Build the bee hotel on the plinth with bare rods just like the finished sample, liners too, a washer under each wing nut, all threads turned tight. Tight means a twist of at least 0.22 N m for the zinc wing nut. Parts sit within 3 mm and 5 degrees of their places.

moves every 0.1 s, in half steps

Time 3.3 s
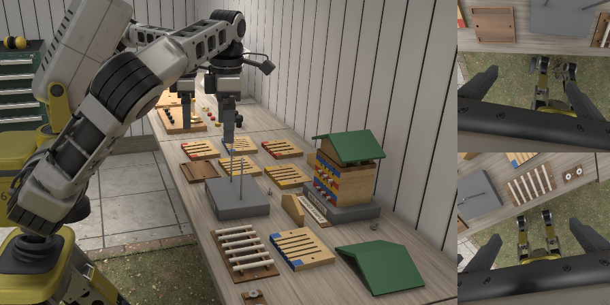C524 R498586470500600500511500401110e462545410 L470607544500600500511500401110e413555587

hold
R500496500 L500496500
R500482500e500482500 L500482500e500482500
R500466500e500464500 L500466500e500464500
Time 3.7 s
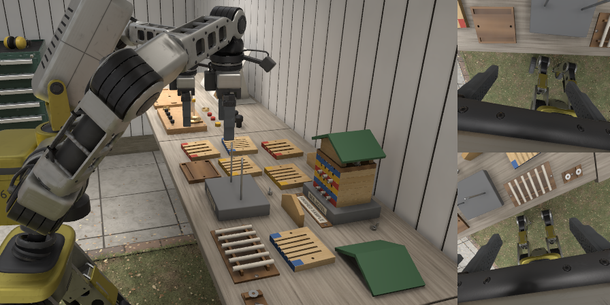C524 R499583471500600500511500401110e462544410 L471604544500600500511500401110e413553587

R500452500e500454500 L500452500e500454500
R500446500e498454502 L500446500e500454498
R500450500e498456502 L500450500e500454498
R500456500e500458500 L500458500e500458500
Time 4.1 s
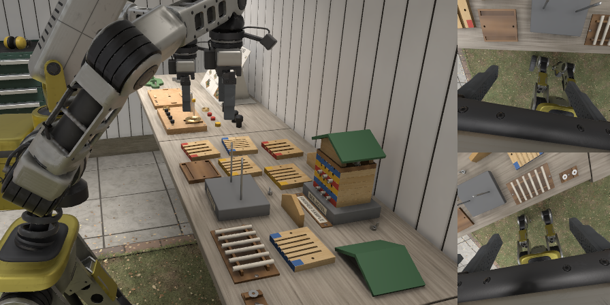C524 R498572470500600500511500401110e462534410 L470593544500600500511500401110e412544587

R500460500e502458500 L500460500e500458500
R500462500e502458498 L500460500e500458500
R500472500e501460496 L500470500e500460502
R500486500 Le503478504
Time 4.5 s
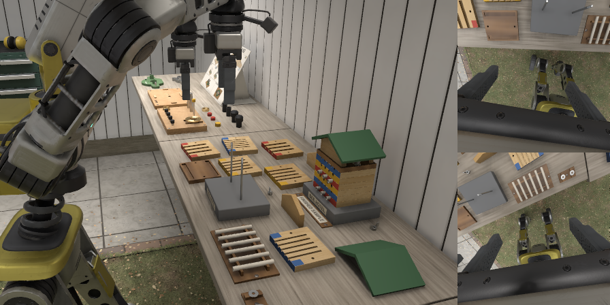C524 R498565470500600500511500401110e462525410 L470586544500600500511500401110e412535587

hold
hold
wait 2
L500498500
L500498502
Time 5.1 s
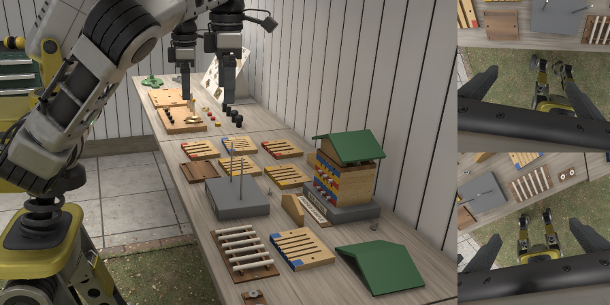C524 R498565471500600500511500401110e462524410 L470586544500600500511500401110e413534587

L501496506500498500500
L502496512500494498500
L501494518499490496500e484502503
R500500500 L502492524499486496500e480502501
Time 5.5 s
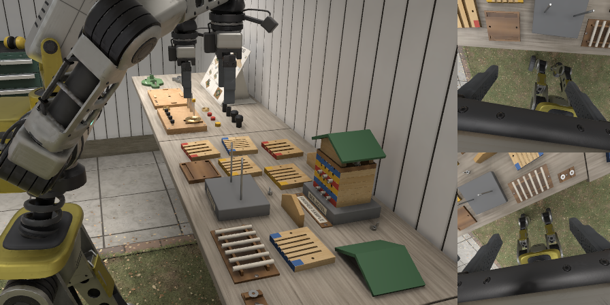C524 R498565471500600500511500401110e462524410 L471585547501600500515500401110e411534588

L503488530501484494500e478502502
L502488536501480494500e475506506
L501486542499478494500e471508507
L500486549497476492500e469510507
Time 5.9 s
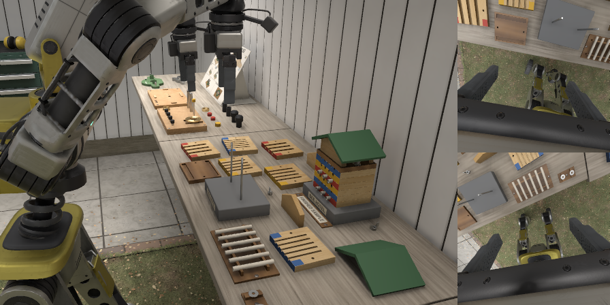C524 R498565470500600500511500401110e462524410 L471583554506600500529498404110e406536589

L499486553497474492500e465512510
L495486556497470492500e463516510
L494488560497468492500e461520511
L491490565494468491500e459522511
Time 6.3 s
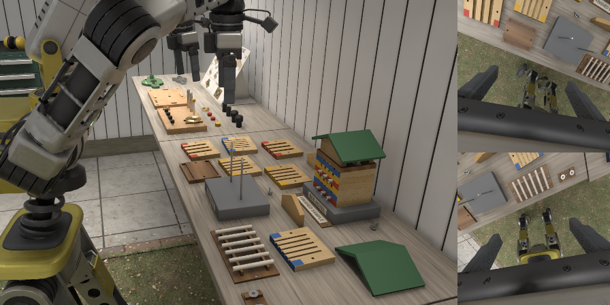C524 R498565470500600500511500401110e462524410 L471580566512599499548493413110e398539592

L487492567492466491500e460526513
L485496568490464492500e462532513
L483502568491464493500e466534512
L483506568489464494500e468538512
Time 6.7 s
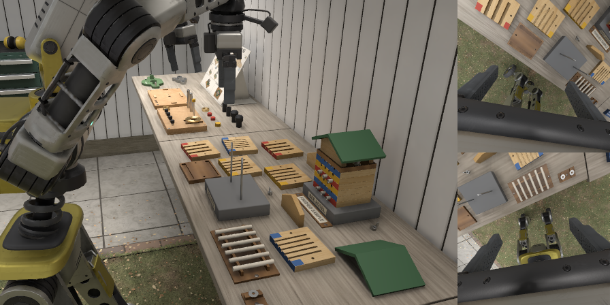C524 R498565470500600500511500401110e462524410 L468579581519598496568484429110e389546595

L481512566487464494500
L481518564485466496500
L482524560486468498500e480544514
L485530555484468499500e489550516
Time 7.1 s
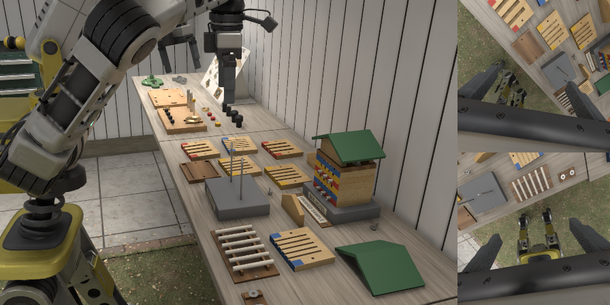C524 R498565471500600500511500401110e462524410 L464583594524597490583474451110e383556598

L489536551484468501500e491554516
L491540544484470501500e496548513
L496542537482474503500e500550512
L500544533483476505500e508548513
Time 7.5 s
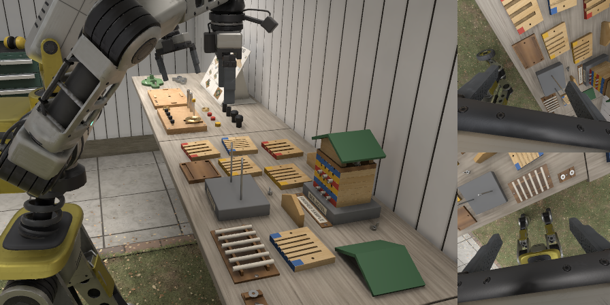C524 R498565470500600500511500401110e462524410 L462591604526595483592470474110e382567601

L505544528485478507500e519542513
L510544523487478508500e518540511
L513542518490480510500e526536512
L517538515492482510500e528532511
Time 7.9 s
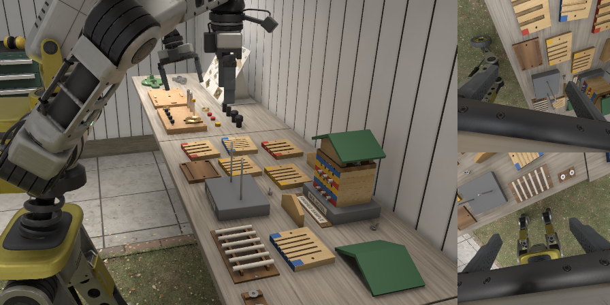C524 R498565470500600500511500401110e462524410 L464600609524594477596473492110e386576603

L520536511492484510500e530528511
L522532508494486511500e532518509
L522526508498486513500e536512508
L522520508500488512500e534508506
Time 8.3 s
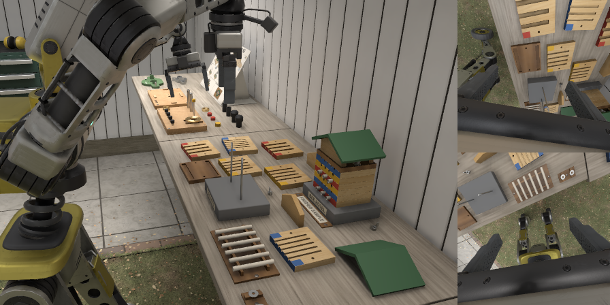C524 R498565470500600500511500401110e462524410 L468607611519595475598481504110e393580605

L522516508502488512500e533504504
L520510509502488512500
L518506511504488511500
L517502513508486511500e531494501
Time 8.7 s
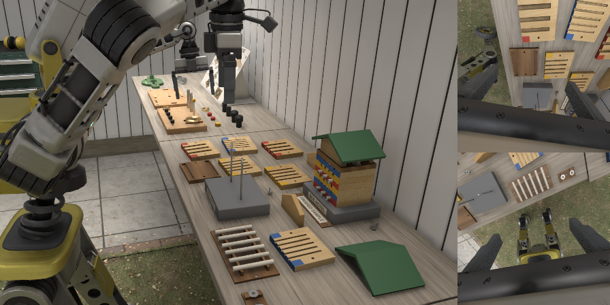C524 R498565471500600500511500401110e462524410 L473610613513597478599490513110e401581605

L513498514508486511500e526494499
L511494514510488508500e524494500
Re500502500 L509490517510488508500e518480499
L507488517510488508500e515472495
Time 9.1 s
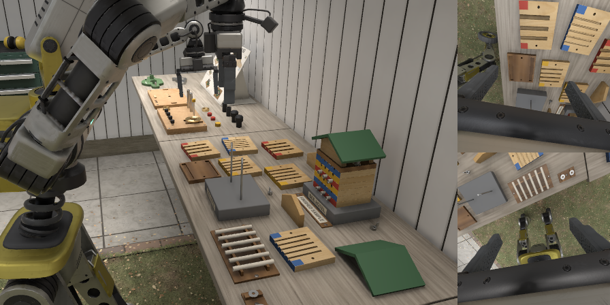C524 R498565470500600500511500401110e462524410 L475609616508599485598496521110e406579605

L504482522512486508500e516468497
L501476528514482510500e516468497
L499476527514482510500e511470496
L498482521511488506500e506482497
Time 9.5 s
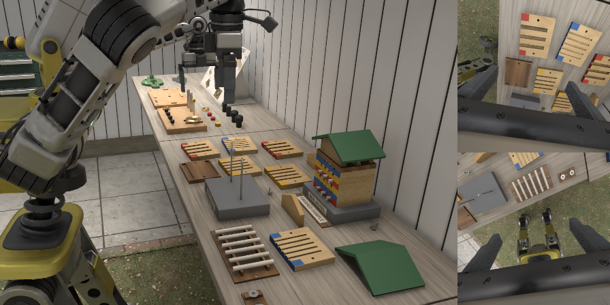C524 R498565470500600500511500401110e462524410 L476605620503600493595499530110e408574605

L496488515509492505500e504484497
L496488515507492503500
L498488511505492503500
L497492509505494503500
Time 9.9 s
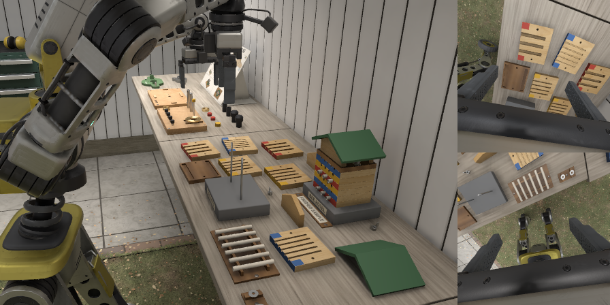C524 R498565470500600500511500401110e462524410 L475603623501600498593500536110e409571604

L499496506504496501500
L499496504
hold
hold
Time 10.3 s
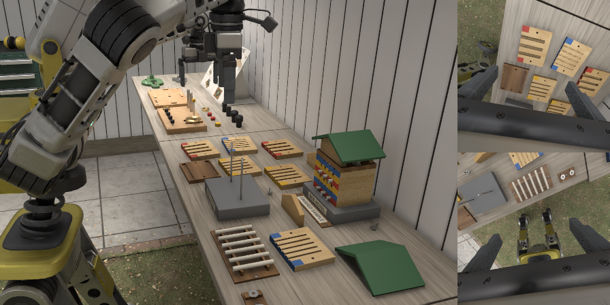C524 R498565470500600500511500401110e462524410 L475602624500600500593500538110e410571604

hold
L500522500
L500548500
L500576500
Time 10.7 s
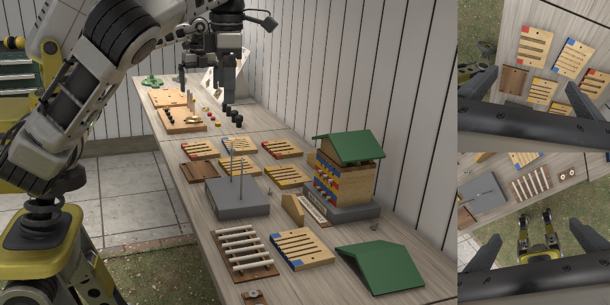C524 R498565470500600500511500401110e462524410 L475609624500600500593500538110e409573605

L500596500
L500608500
L500612500
L500612500
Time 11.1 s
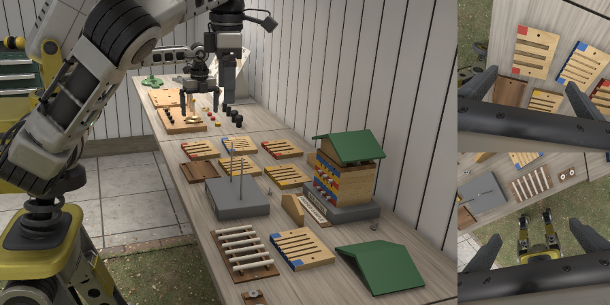C524 R498565470500600500511500401110e462524410 L475632624500600500593500538110e406579605

L500608500
L500600500
L500590500
L500570500
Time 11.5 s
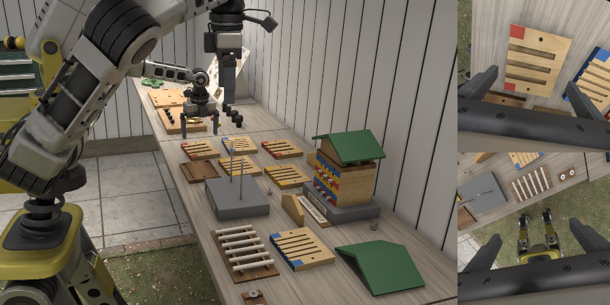C524 R498565470500600500511500401110e462524410 L475653624500600500593500538110e407580605

L500550500
L500526500
hold
hold
hold
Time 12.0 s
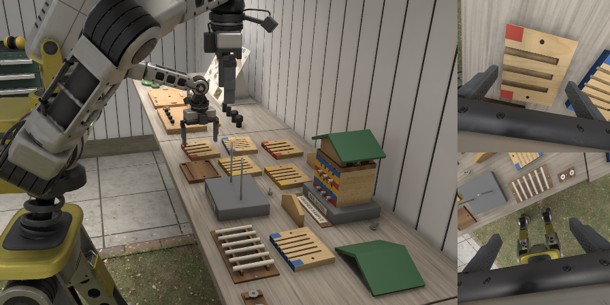C524 R498565470500600500511500401110e462524410 L475658624500600500593500538110e409581605

L502504500492500499500
L504510501484498501500
L505514503480498501500e526504499
L504514501480500501500e524510498
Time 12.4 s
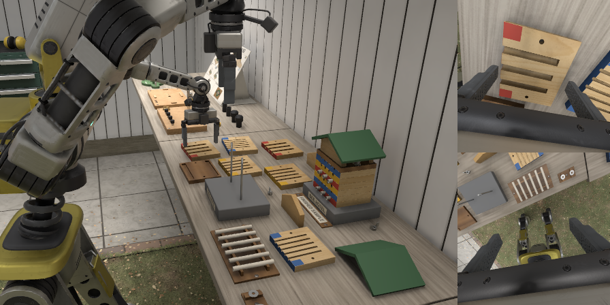C524 R498565470500600500511500401110e462525410 L475659625500600490592504539110e412581605

L502514500488500500500
L500514500
L498510498
L493506497500500498500
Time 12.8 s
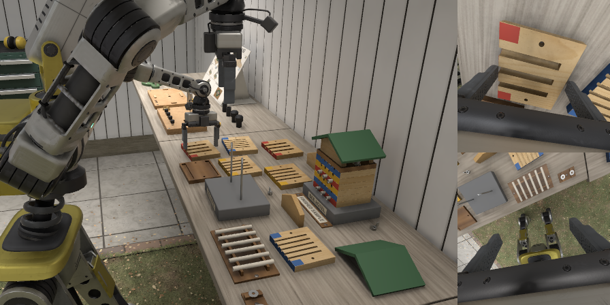C524 R498565470500600500511500401110e462525410 L475662625500599485592506538110e414582605

L493504497501500496500
L493504497503500493500
L494506499507500495500
L496508499510500498500
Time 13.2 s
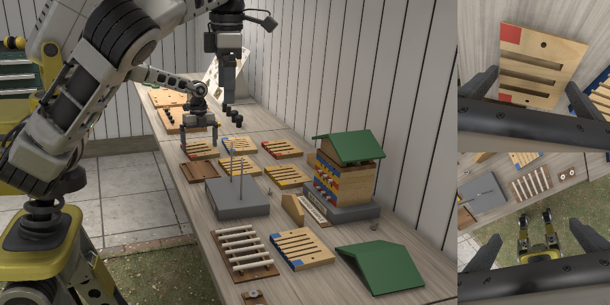C524 R498565470500600500511500401110e462525410 L474662624503599487592502538110e410583605

L496512499517500503500
L498508498521500506500
L498506500515500505500
L500502500
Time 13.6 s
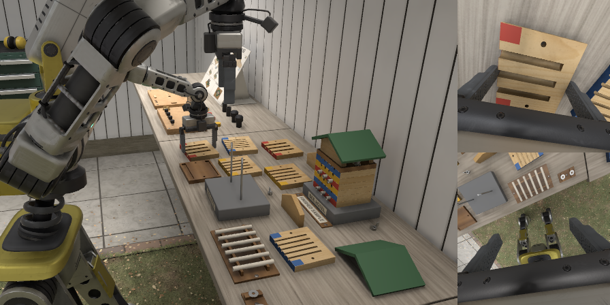C524 R498565470500600500511500401110e462525410 L474664624500600500592500538110e409583605

hold
L500500500500500500494
hold
L500500500500500500494
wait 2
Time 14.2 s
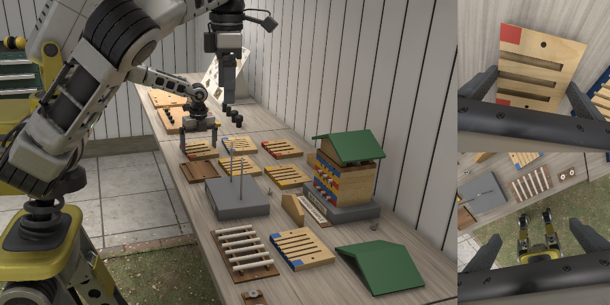C524 R498565470500600500511500401110e462525410 L474664624500600500592500538109e409583605

L502476498
L501450496
L505418485
L512398474500502500500
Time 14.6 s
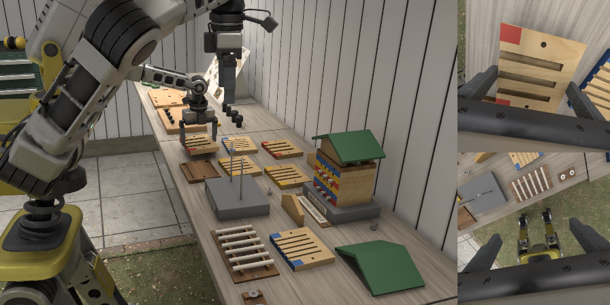C524 R498565471500600500511500401110e462525410 L474654622500600500592500538109e406583605

L518394454
L524400437500504500500
L529412422
L533426409500504502500
